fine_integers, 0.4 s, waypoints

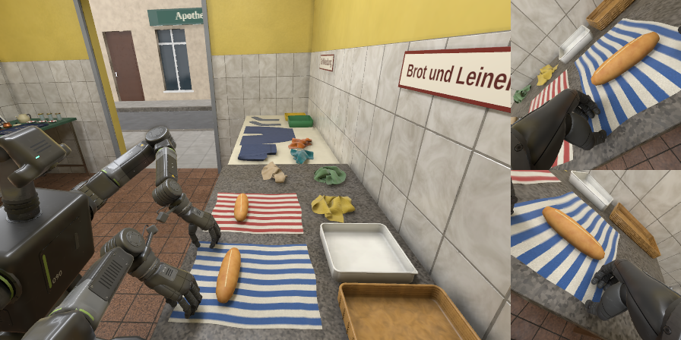R 442 -84 20, 0 0 -100, 100 -9 0, 32, tips 15 23 124, 21 70 125, 4 70 125, -13 71 122, -28 73 109. L 466 143 20, 0 0 -100, -100 9 0, 32, tips 15 -23 125, 21 -71 125, 4 -71 125, -12 -71 121, -28 -73 110. Base. Camera 635 -550 604, 2 91 -41, 100 -3 -3
44240,-8444,2048,23153,21204,-11,3230,1503,2306,12436,2122,7038,12524,359,7034,12498,-1250,7111,12197,-2802,7343,10933,46569,14325,1995,-21228,23145,11,3246,1503,-2311,12455,2094,-7054,12521,382,-7061,12522,-1234,-7090,12147,-2788,-7256,10959,0,0,0

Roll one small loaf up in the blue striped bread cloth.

44237,-8405,1381,23147,21209,-10,3222,1519,2286,12454,2119,7045,12522,360,7008,12461,-1253,7105,12201,-2795,7328,10933,46560,14370,1414,-21230,23139,4,3210,1511,-2265,12455,2090,-7061,12518,385,-7068,12518,-1237,-7083,12150,-2780,-7241,10958,0,0,0
